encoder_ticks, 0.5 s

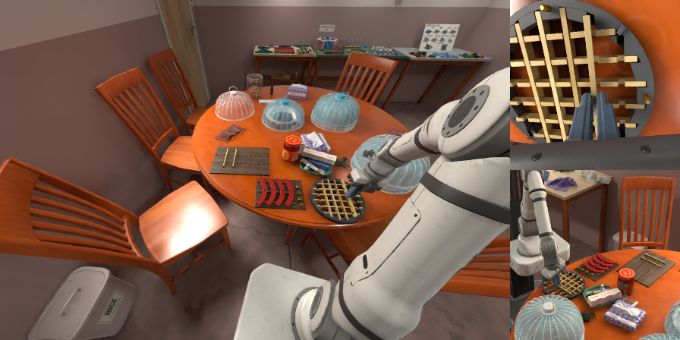R joints 17 18 119 13 50 -38, 472 -89 41, -4 19 -98, 21 -96 -20, 5. Torso joints 325. Camera 1 171 597, 66 18 -73, 26 -96 0
2245,2255,3397,2195,2614,1610,5,325

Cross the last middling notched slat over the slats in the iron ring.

2243,2260,3400,2183,2596,1619,0,325
